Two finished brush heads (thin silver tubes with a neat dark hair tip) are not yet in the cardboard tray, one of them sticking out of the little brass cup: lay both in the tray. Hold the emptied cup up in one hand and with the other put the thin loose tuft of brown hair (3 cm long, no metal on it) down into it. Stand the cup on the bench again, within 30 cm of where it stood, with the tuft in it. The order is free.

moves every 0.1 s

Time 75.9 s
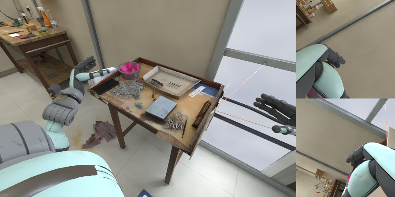C541 R581563305409483537537505593096t515488623i521606624m504606625r487607622e583618203 L456560365574483565566507425096t515512623i521394624m504394625r487393622e414614248

R499499499 L499499499
Lm500502500
Li498500500m500519499r500511501
Li496500500m500544485r500542494
Li495500500m502555462r502563467
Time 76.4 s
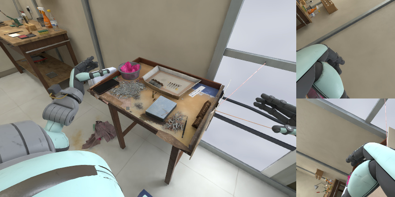C541 R581563305409483537537505593096t515488623i521606624m504606625r487607622e583618203 L456560365574483565566507425092t515512623i519394624m504417622r487410622e414614248

Lm502541456r503551448
Li498500500m502517469r503523456
hold
Lm500501494r500500492
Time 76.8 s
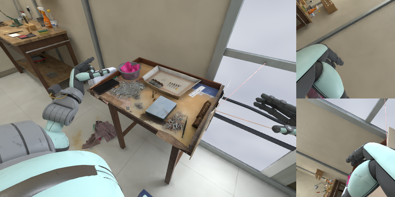C541 R581563305409483537537505593096t515488623i521606624m504606625r487607622e583618203 L456560365574483565566507425072t515512623i516395624m506456579r490461570e414614248

Lm500500496r500499496
Rm500498500
Ri498500500m500481499r500489501
Ri496500500m500456485r500458494
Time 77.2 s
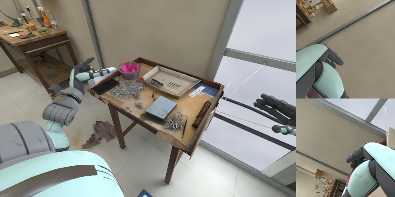C541 R581563305409483537537505593096t515488623i520606624m504594625r487599622e583618203 L456560365574483565566507425072t515512623i515395624m506456575r490460566e414614248

Ri495500500m502445462r502437467
Rm502459456r503450448
Ri498500500m502483469r502478458
Rr501496479
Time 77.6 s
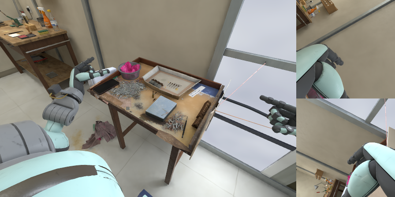C541 R581563305409483537537505593072t515488623i516605624m506544579r490540573e583618203 L456560365574483565566507425072t515512623i515395624m506456575r490460566e414614248

Rm500499494r500499493
Rm500500496r500500495
Rm500500497r500501496 L502503502500501501500t500496501i500503501
L506509508498502502500t500493502i500507502
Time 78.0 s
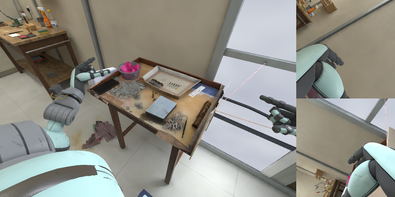C541 R581563305409483537537505593072t515488623i515605624m506544575r490540566e583618203 L457561366575484564566508425069t515510624i515396624m506456575r490460566e414614248

L511515514497503502500t500490501i500510501
L516519517496504503500t500490500i500510500
L522523516495505504500t500490499i500510497
L527527514494506505500t500491494i500510492
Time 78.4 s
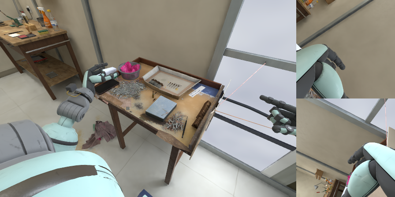C541 R581563305409483537537505593072t515488623i515605624m506544575r490540566e583618203 L464568372579490561561506421051t515499624i516409625m506456575r490460566e413615255

L529529513494506506500t500490488i500510488
L530530514494506506500t500489484i500509485e503502529
L530530515494507506500t501491487i501509490
L530530517494507506500t501491493i501509495
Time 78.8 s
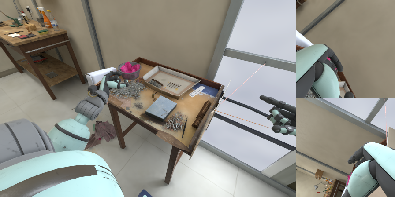C541 R581563305409483537537505593072t515488623i515605624m506544575r490540566e583618203 L479583379585503552552504415029t516484608i516424608m506456575r490460566e413615263

L529530518493506506500t501491497i501510499
L528530518493506506500t501490499i501510500
L528531517494506505500t501491500i501505500
L527532517495506505500i501505500
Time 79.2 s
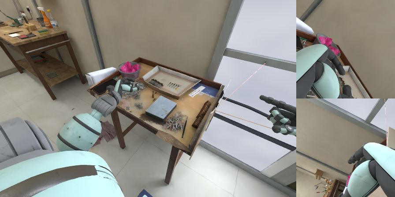C541 R581563305409483537537505593072t515488623i515605624m506544575r490540566e583618203 L490595386588513545546500411014t517474606i517434608m506456575r490460566e415615274

L526531515496505504500t500496500i500504500
L523531513496504503500t499502499i500503499m500500499
L519530510497503502500t500494496i502511495m500500497r500500497e517503520
L515526507t500501500i500501500m501500500r499500500e517503516
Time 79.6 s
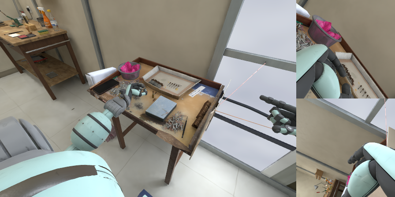C541 R581563305409483537537505593072t515488623i515605624m506544575r490540566e583618203 L500609392590519539540497408008t517470605i518439606m506456573r490460566e420615282

L511521504499500501500t501499501m500500501
L508517502499500501500t500500502r500500501
L504510501t500499501
L501504500
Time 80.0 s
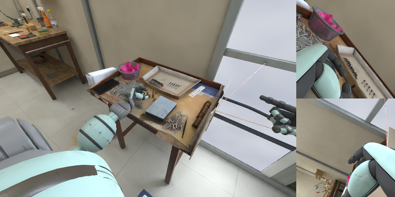C541 R581563305409483537537505593072t515488623i515605624m506544575r490540566e583618203 L504617393590521538540497408006t517468606i518438608m506456574r490460566e424617283

hold
hold
hold
hold
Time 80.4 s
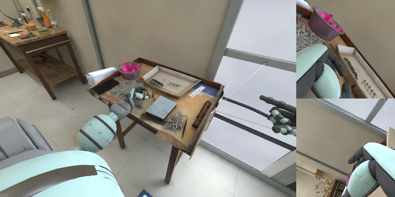C541 R581563305409483537537505593072t515488623i515605624m506544575r490540566e583618203 L504617394590521538540497408006t517468607i518438608m506456574r490460566e424617283

hold
L498498498
hold
hold
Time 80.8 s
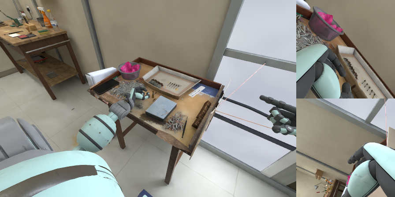C541 R581563305409483537537505593072t515488623i515605624m506544575r490540566e583618203 L504616393590521538540497408006t517468607i518438608m506456574r490460566e424617283

hold
L505502501
L510504504
L515504506
